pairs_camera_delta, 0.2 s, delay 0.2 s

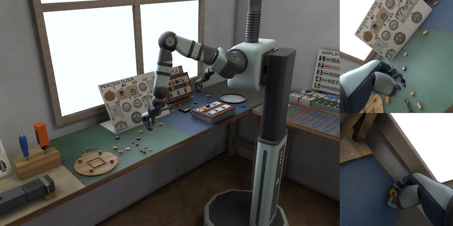R 228 -178 2359, 1 92 40, -68 -29 68, 18, tips 12 23 105, 20 54 106, 6 53 105, -9 34 55. L -103 76 1558, 2 92 40, 68 28 -68, 11, tips 13 -27 104, 19 -49 105, 5 -51 105, -8 -36 47. Base. Camera 800, -2 -92 -40

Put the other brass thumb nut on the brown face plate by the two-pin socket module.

R: position x=-1 y=-15 z=-7 grip=-18 thumb thumb_x=+2 thumb_y=+22 thumb_z=-8 index index_x=-2 index_y=-14 index_z=-4 middle middle_x=-1 middle_y=-10 middle_z=-4 ring ring_x=+0 ring_y=+0 ring_z=-3 | L: position x=+0 y=+0 z=+0 grip=-11 thumb thumb_x=+2 thumb_y=-13 thumb_z=-4 index index_x=-1 index_y=+6 index_z=-2 middle middle_x=+0 middle_y=+6 middle_z=-2 ring ring_x=+0 ring_y=+0 ring_z=+0 | base forward=+0 left=+0 turn_left=+0.0
